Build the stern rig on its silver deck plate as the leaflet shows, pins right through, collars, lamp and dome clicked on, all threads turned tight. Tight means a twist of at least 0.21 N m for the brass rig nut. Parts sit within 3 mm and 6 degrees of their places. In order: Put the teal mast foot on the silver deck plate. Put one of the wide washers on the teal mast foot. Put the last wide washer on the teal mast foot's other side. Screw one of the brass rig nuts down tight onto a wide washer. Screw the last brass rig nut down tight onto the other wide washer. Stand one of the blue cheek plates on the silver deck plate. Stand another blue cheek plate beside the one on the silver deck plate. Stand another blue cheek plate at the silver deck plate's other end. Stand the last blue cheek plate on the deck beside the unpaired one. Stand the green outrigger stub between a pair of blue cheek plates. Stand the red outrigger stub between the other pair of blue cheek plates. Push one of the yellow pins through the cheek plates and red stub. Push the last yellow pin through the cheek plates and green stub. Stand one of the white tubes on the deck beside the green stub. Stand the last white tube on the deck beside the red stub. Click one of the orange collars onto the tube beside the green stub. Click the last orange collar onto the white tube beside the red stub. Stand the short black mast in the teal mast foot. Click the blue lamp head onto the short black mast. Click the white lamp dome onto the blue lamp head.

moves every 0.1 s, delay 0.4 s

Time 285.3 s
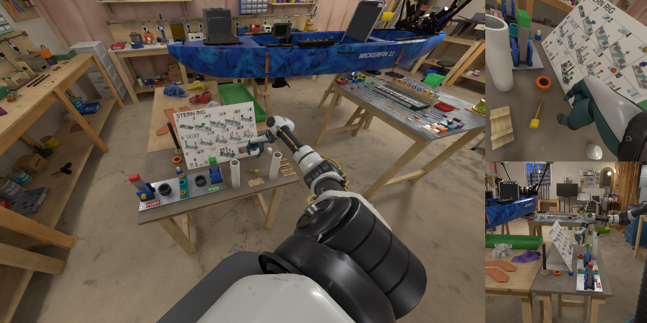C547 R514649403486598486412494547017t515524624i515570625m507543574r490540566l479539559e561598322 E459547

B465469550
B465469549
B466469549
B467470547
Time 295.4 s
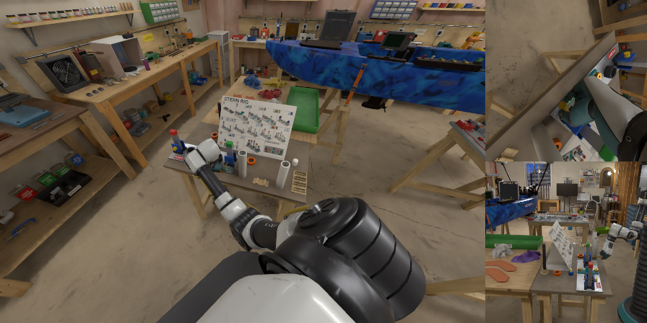C547 R474654379556577530417550526006t515532625i515562625m507545563r490542556l478542551e504623296 E459547

R503498503505500498500
hold
hold
R500497499501499500500
hold
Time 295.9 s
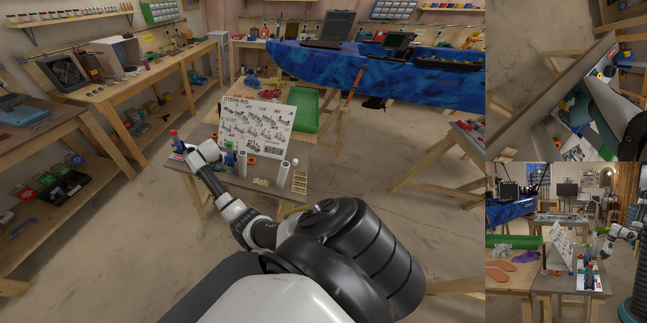C547 R474654380557576532418550527006t515532625i515562625m507545563r490542556l478542551e505623295 E459547

hold
hold
R500499501500501500500
R500499503
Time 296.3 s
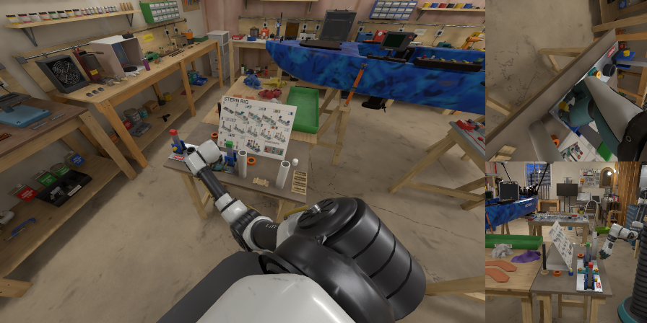C547 R475654381557575534418550528006t515532625i515562625m507545563r490542556l478542551e505623295 E459547

R501498506
R502498508
R504498511
R505498513
R505497514
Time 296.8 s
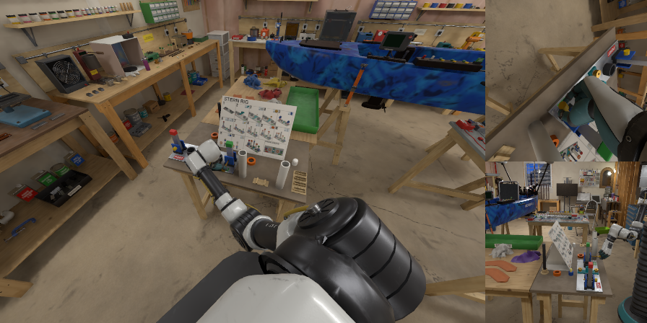C547 R475654382557575534418550528006t515532625i515562625m507545563r490542556l478542551e505623295 E459547

R505498515
R505498515
R505498515
R505498513
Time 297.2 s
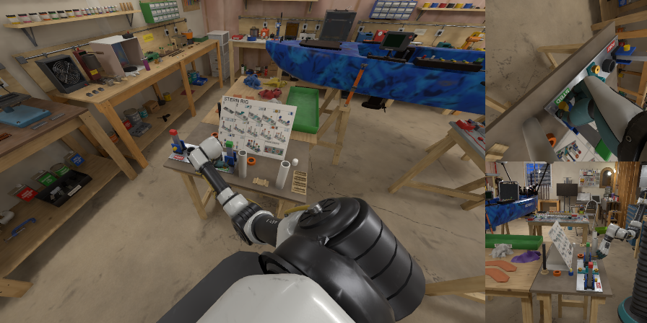C547 R476654387557575534418550528006t515532625i515562625m507545563r490542556l478542551e506621299 E459547

R504498511
R502497506
hold
R500498499
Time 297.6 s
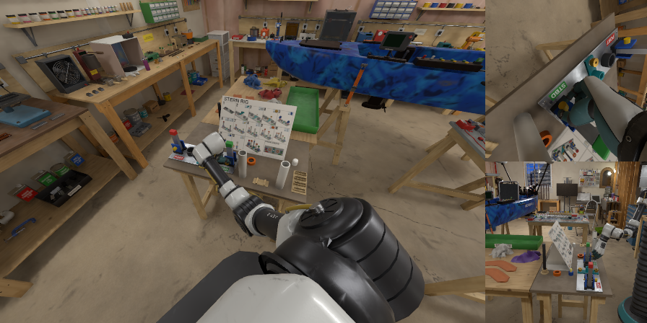C547 R479654394557575534418550528006t515532625i515562625m507545563r490542556l478542551e507619304 E459547

hold
hold
Rt501506498i501495498
Rt499500500i500499500
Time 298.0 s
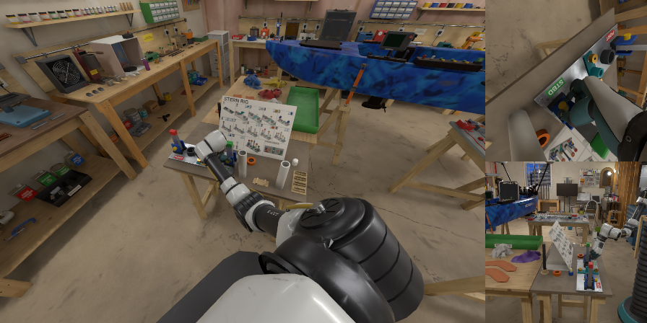C547 R479654396557575534418550528006t515532625i515562625m507545563r490542556l478542551e507617307 E459547

Rt500498500i500502500
Rt500496500i500504500
Rt500494500i500505500m500500502r500499502l500499501
Ri500505500m500499505r500497503l500500503
Rt500497500m500500506r500499506l500499503
Rm499500506r500499504l501497504
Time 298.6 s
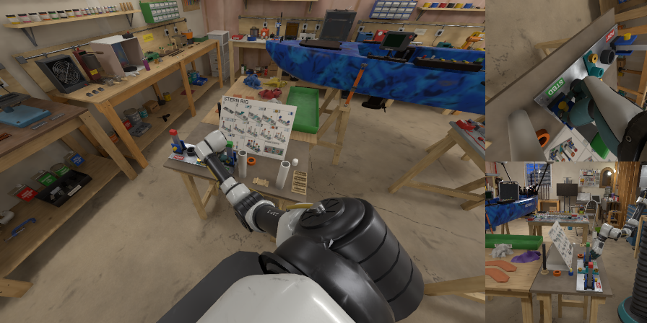C547 R479654396557575534418550528008t515531625i515563625m507545563r490542556l478542551e507617307 E459547

R498495497m499500506r500500503l501498505
R495489495m500499504r500500502l500500503
R493485495i500499500m500500503r500500502l500500503
R493485495t500501500m500500502r500500502
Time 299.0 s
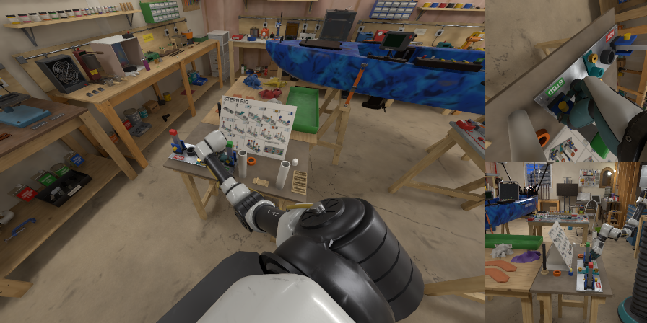C547 R479654396557575534418550528016t515525625i515568625m507544567r490540559l478541554e507617307 E459547

R495488496r500500502
Rr500500502
hold
hold
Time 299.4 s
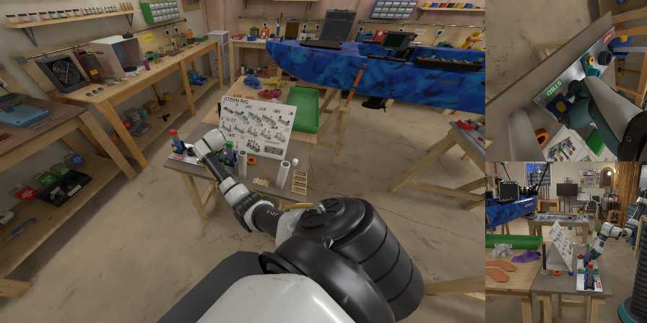C547 R478651395557575534418550528016t515525625i515569625m506543573r490540563l478540558e506617307 E459547

hold
hold
Rt500496500i500505501m500500504
Rt500484502i500517502m499502521
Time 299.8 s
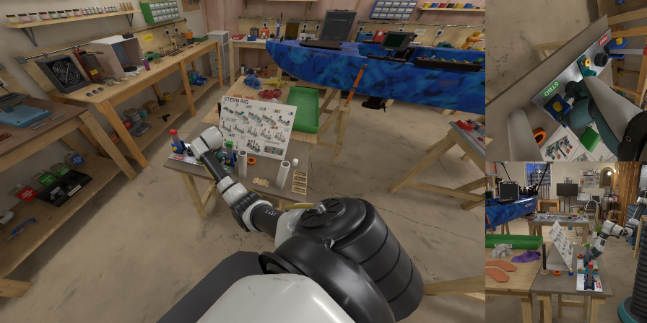C547 R477649395557575534418550528015t515526625i515569625m506543574r490540566l479539559e504616307 E459547

Rt500471501i503527501m498523542
Rt500467498i507529498m499555545
Rt500476496i506521497m499555529
Rt500488497i505511498m502542509
Rm502518500
hold
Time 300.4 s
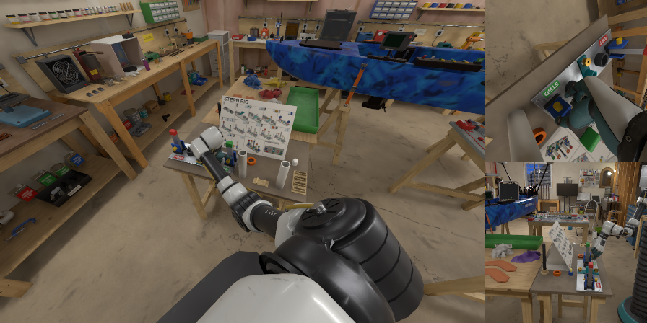C547 R477649395557575534418550528039t515511627i516585627m505546596r490540566l479539559e505616307 E459547

hold
R498488498499500503500t500505502i501495501m500494500
R498476498498501508500t500511501i501489500m500488500
R501463499497502514500t500511501m500488500
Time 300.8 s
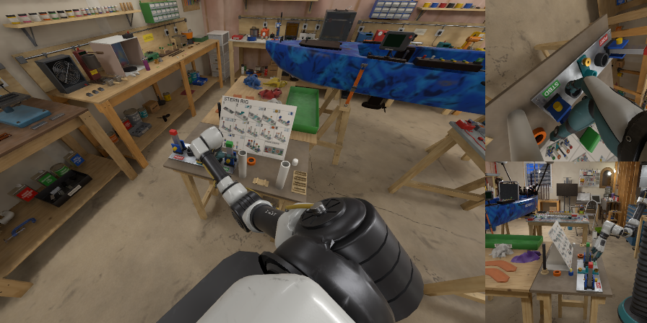C547 R477649395557575534418550528096t515488623i523605625m506604626r490540566l479539559e505616307 E459547

R507457500496502519500t500512501i500494499m500488500
R514453500495500522500t500508500i500492499m500488500
R521453499494499523500i500495500m500495500
R527459495493500521500t500502498i500496500m500495500
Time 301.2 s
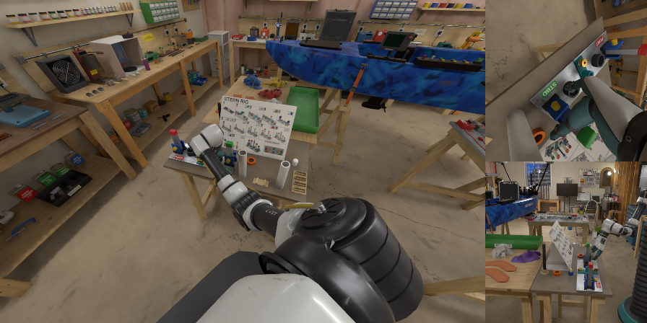C547 R476645394554578533416546528092t515492624i524598627m506600625r490540566l479539559e506616308 E459547

R531465490492500519500t500497500i500499500m500498500
R533475486490502516500t500503500i500495500m500494499r500500499
R532484483488503513500t500504500i500497500m500499500r500500501
R529493483487504511500t500503500i500498500
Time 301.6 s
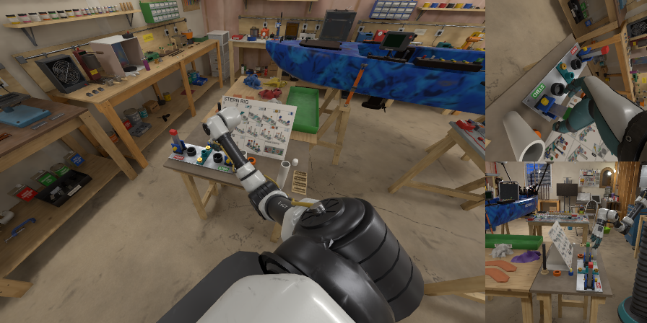C547 R480628395530592527406523526067t515504625i524587625m506586625r490540566l479539559e522613316 E459547

R523498484488504508500t500504500r500500501
R517503487491503506500t500502500i500498500m500499500
R510504491493502504500t500506500i500496500m500496500r500501498l500500499
R504503495t500501500i500499500m500499500r500501500l500500501
